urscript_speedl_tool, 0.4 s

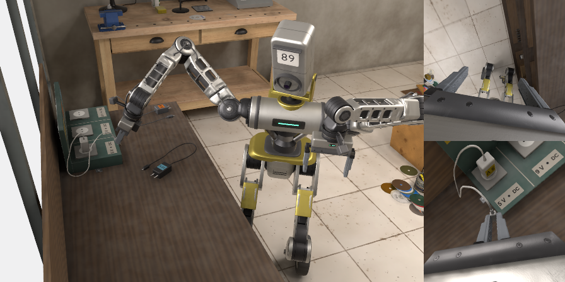R -333 850 1273, -46 89 7, 15 0 99, 11. L 360 749 973, 0 100 0, -98 0 18, 110. Base. Camera 1760, 1 56 83, 100 -2 0

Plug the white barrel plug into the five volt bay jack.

speedl(in_tool([0.044, 0.095, 0.056, -0.11, 0.70, 0.14]), a=5) # right
rq_move(255) # right
speedl(in_tool([0.000, 0.000, 0.000, 0.00, 0.00, 0.00]), a=5) # left
rq_move(0) # left
set_base([0.000, 0.000, 0.000])
